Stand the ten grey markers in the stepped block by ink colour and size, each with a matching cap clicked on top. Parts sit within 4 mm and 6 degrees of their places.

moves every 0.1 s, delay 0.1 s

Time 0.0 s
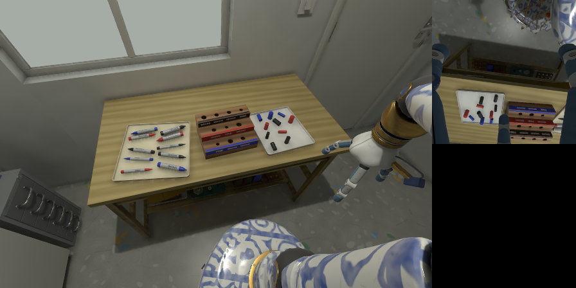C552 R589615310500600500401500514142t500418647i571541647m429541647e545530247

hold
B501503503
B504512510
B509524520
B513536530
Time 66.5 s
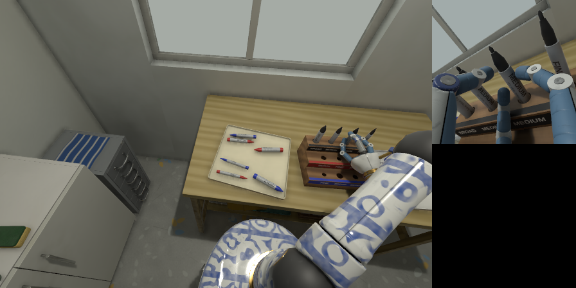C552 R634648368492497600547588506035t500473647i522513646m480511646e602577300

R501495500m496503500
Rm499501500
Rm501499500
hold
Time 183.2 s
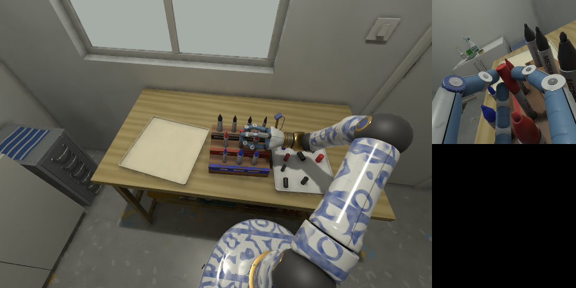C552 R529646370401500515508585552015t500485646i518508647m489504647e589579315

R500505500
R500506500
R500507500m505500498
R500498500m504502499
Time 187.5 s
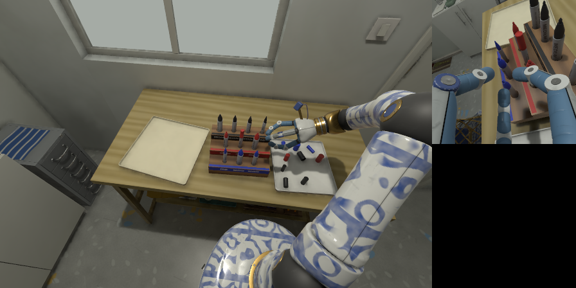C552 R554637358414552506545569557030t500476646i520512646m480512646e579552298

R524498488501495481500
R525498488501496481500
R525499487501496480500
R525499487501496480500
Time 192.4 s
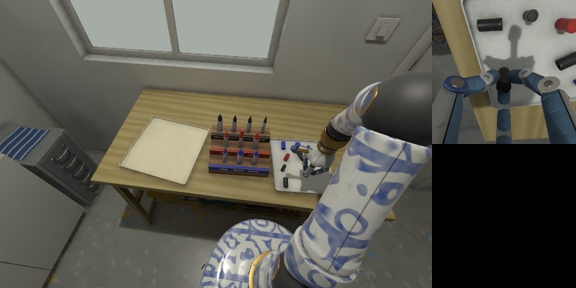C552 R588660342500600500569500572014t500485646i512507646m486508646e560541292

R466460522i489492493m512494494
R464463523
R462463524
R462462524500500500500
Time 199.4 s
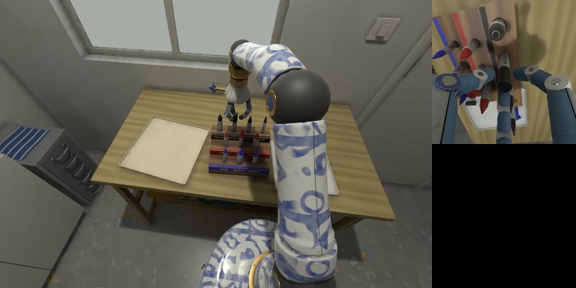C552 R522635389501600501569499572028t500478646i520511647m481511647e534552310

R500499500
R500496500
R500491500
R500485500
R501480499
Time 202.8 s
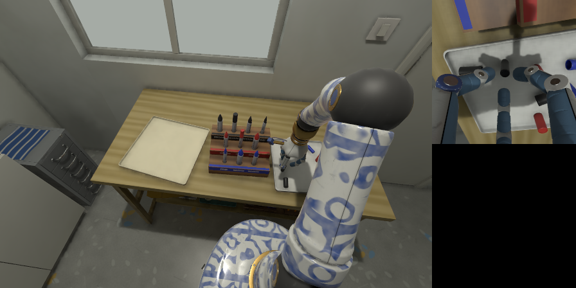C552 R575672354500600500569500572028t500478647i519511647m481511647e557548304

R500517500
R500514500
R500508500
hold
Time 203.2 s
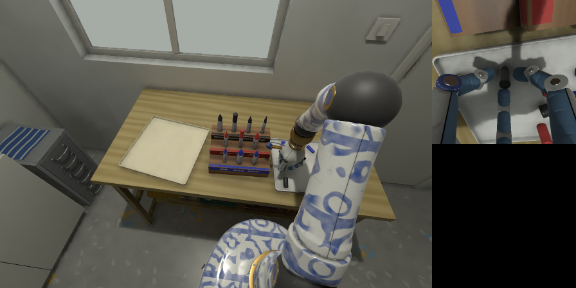C552 R575678354500600500569500572028t500478647i519511647m481511647e558551308

R500500500
Rt500504500i498498500m503498500
Rt500506500i496497500m505497500
Rt500506500i496497500m505497500
Rt500506500i495497500m505497500
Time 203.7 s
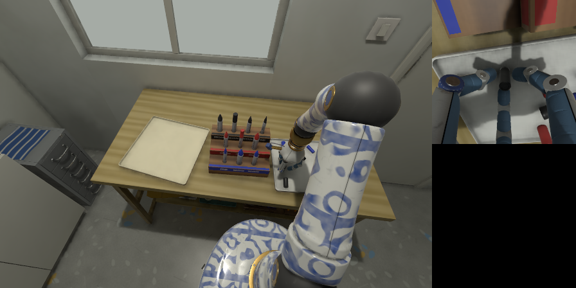C552 R575678354500600500569500572019t500483647i516509647m485509647e558551308

Rt500506500i495497500m505497500
Rt500506500i495497500m506497500
Rt500502499i498499499m503499499
Rt500505497i493496496m507496496
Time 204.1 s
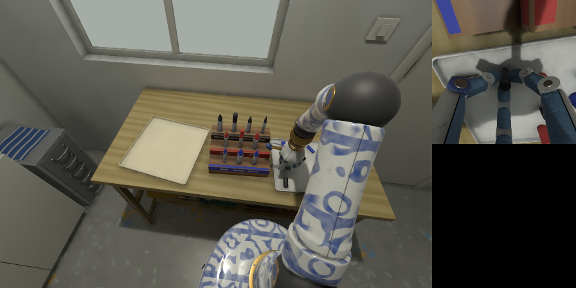C552 R575678354500600500569500572012t500487648i513508648m488507648e558551308

Rt500509495i489494493m512493492
Rt500510494i487492492m514492491
Rm513493492
Ri487493493
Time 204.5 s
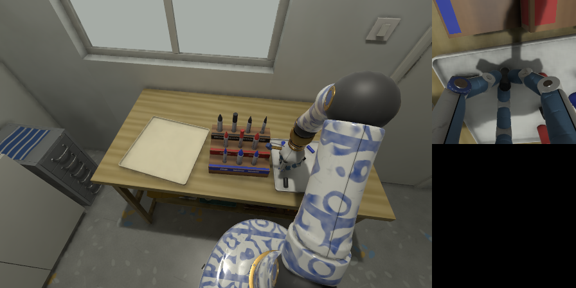C552 R575678354500600500569500572010t500488646i513507646m489506647e558551308

hold
Rt500509496
hold
hold
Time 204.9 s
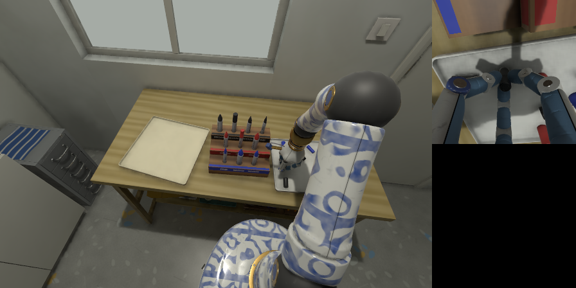C552 R575678354500600500569500572010t500488646i512507646m489506647e558551308

R500495500
R500488500
R500476500
R499466502
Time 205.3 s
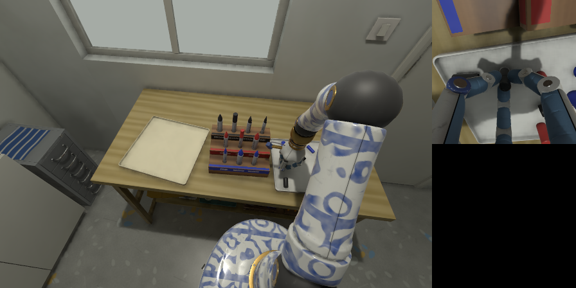C552 R575675354500600500569500572010t500488646i512507646m489506647e557549305

R495457507
R490455512
R485453519
R482454524
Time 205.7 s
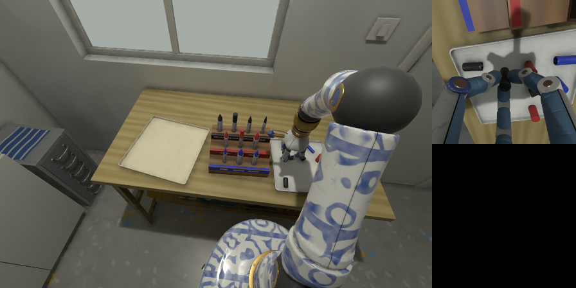C552 R572657358500600501569499572010t500488646i512507646m489506647e553543298

R480454527
R479455527
R480454527
R480455527
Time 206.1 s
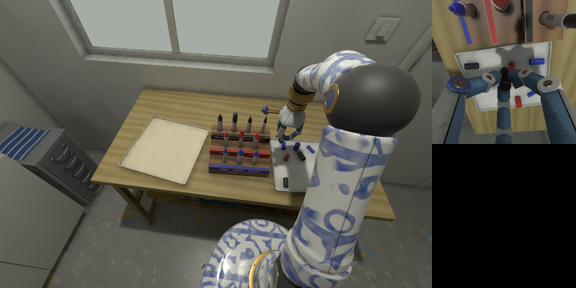C552 R564638369500600501569499572010t500488646i512507646m489506647e549542297

R479460528
R479467528
R481480525
R485493521
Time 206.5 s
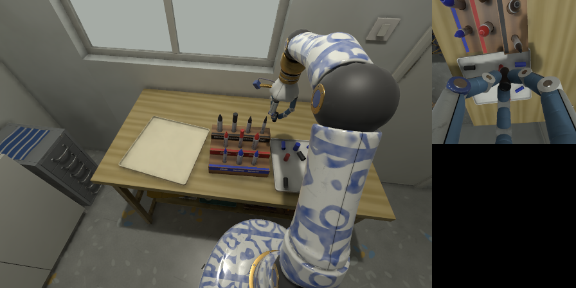C552 R555622382500600500570500572010t500488646i512507646m489506647e546545302

R490501514
R494503508
R498502503
hold
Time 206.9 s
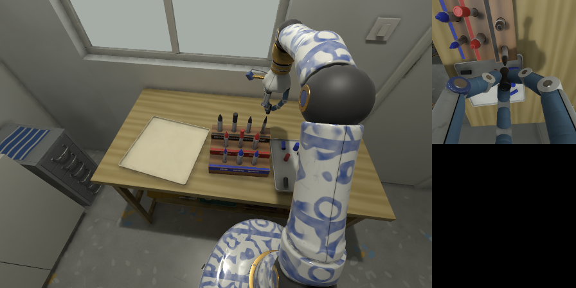C552 R552622386500600500570500572010t500488646i512507646m489506647e545548306

hold
R500500500m513495493
hold
R500504499
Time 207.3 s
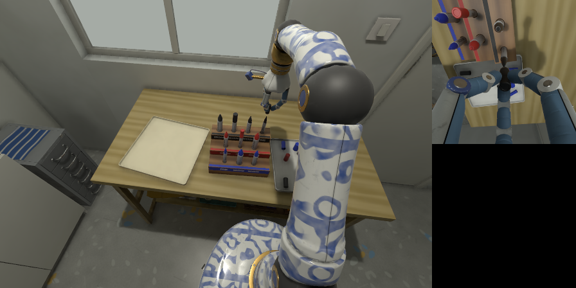C552 R552622386500600501569500572010t500488646i512507646m489507647e545548306

R500507499
R500510499
R500511500
R500512499
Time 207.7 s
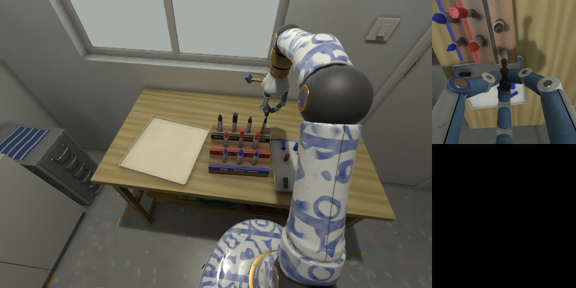C552 R552627386500600500569500572010t500488646i512507646m489507647e545548306

R500512500
R500511500
R500509500
R500508500
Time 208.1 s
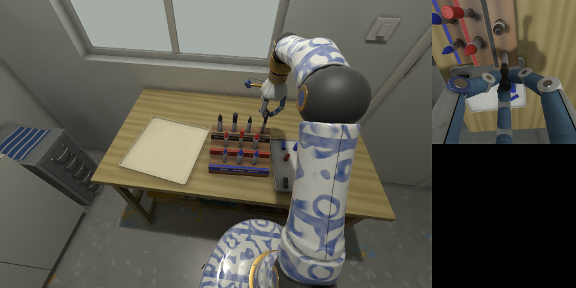C552 R552631385500600500569500572010t500488646i512507646m489507647e545549307

R500507500
R500507500
R500507500i487493492m512493493
R500507500
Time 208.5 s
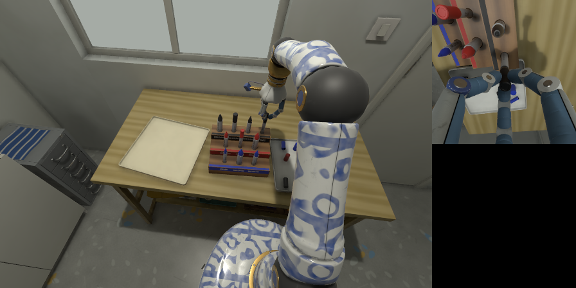C552 R552634386500600500569500572010t500488646i512507646m489507647e545549308

R500506500
R500504500
hold
hold
R500500500
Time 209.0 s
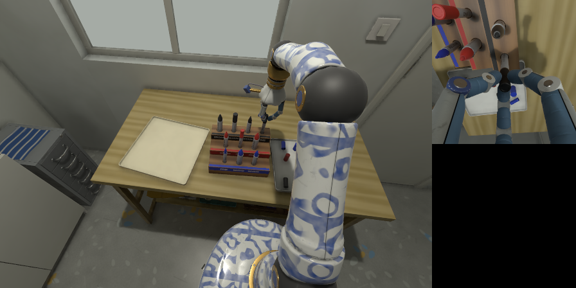C552 R552635385500600500569500572010t500488646i512507646m489506646e545549308

hold
hold
hold
R500500500
hold
hold
hold
R500500500
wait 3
Rt500508497i490494495m510495495
R500501500t500503499i496498498m504498498
Rt500499500i501500500m499500500
R500502501i501501500m499501500
Rt500498500i501501500m499501500
Rt500498500i502501500m498501500
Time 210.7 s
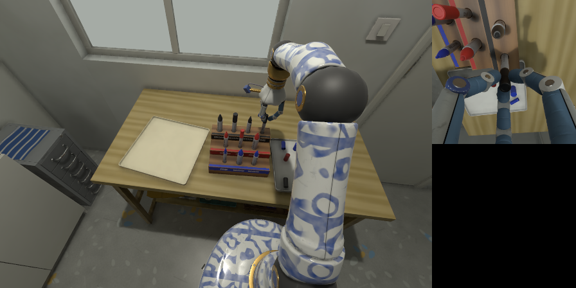C552 R552635386500600500569500572014t500486647i514508646m487507647e545550308

Rt500494500i504502500m496503500
Ri505503500m496503500
Rt500496500i503502500
Ri501500500
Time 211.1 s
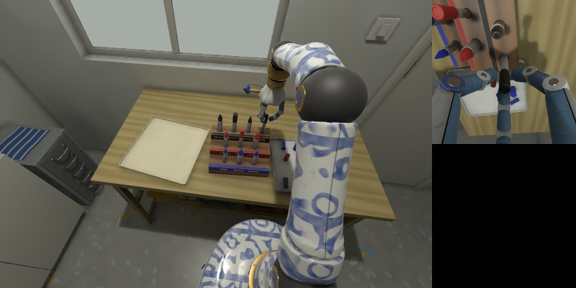C552 R552635386500600500569500572024t500480647i518510646m483510647e545550308

hold
R500499500
R500498500
R500497500
R501497499
hold
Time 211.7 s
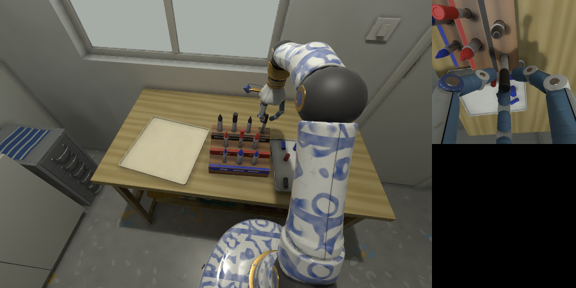C552 R552635386500600501569500572024t500480647i518510646m482510647e545549308

R500499500
hold
hold
R500496499
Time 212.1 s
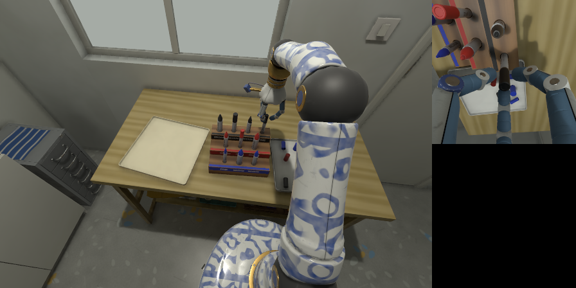C552 R552634386500600501569500572024t500480647i518510646m482510647e545549308

R500491499
R500486500
R502485499
R508488496
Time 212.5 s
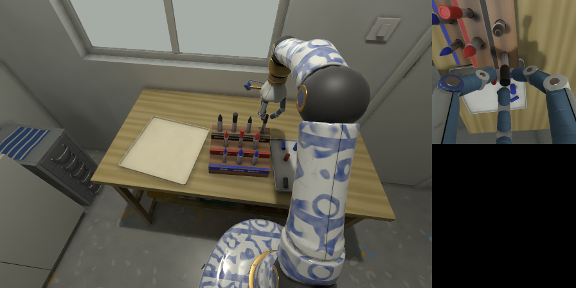C552 R552630386500600501569499572024t500480647i518510646m482510647e545548307

R516492491
R527497485
R537502479t500497500i502502501m498501500
R543509476t500496500i503502501m497502500
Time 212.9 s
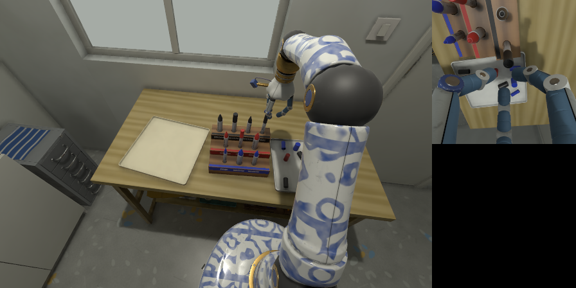C552 R560628381500600501569499572025t500480647i518510646m482510647e549545302

R543517475
R540527477
R533534482i501501500
R522540488
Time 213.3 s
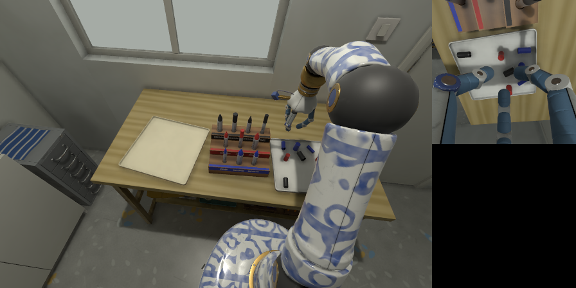C552 R577636371500600501569500572031t500476647i521512647m480512647e555544299

R512543493
R504543497
R501542499
R500538500
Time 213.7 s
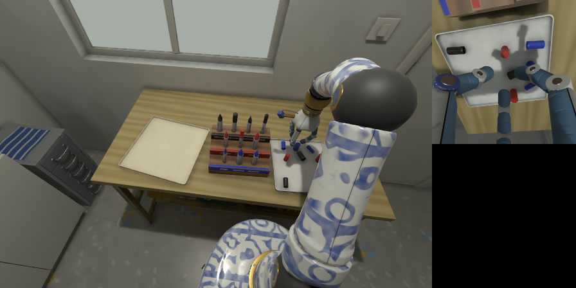C552 R582656368500600500569500572032t500476647i521512647m479512647e558549305

R500532500
R500522500
R500513500
R500506500
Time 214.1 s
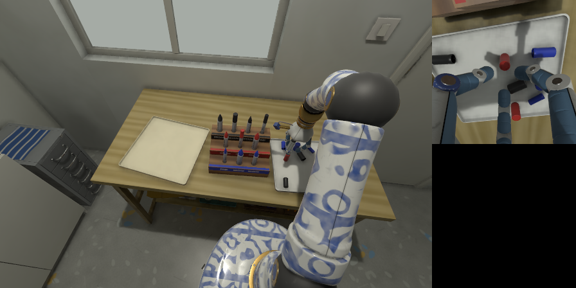C552 R582666368500600500569500572032t500476647i521512647m479512647e559553309

hold
hold
hold
hold
R500508500
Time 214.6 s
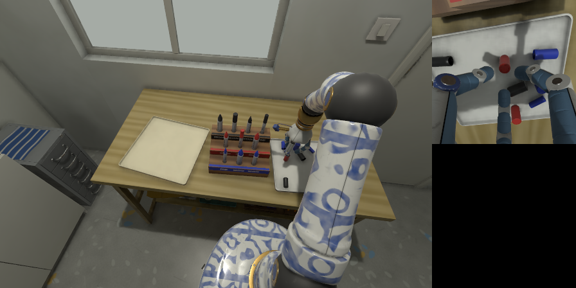C552 R582667368500600500569500572032t500476647i521512647m479512647e559553309

R500516500
R500520500
R500520500
R500518500
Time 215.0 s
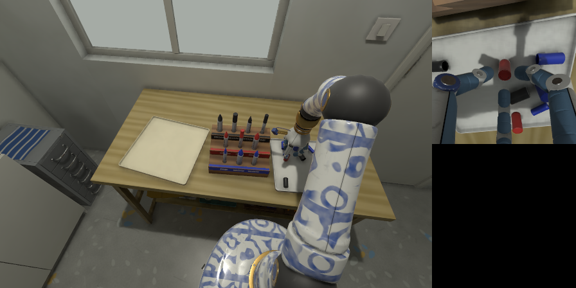C552 R582674368500600500569500572032t500476647i521512647m479512647e560556313

R500514500
R500508500
hold
hold
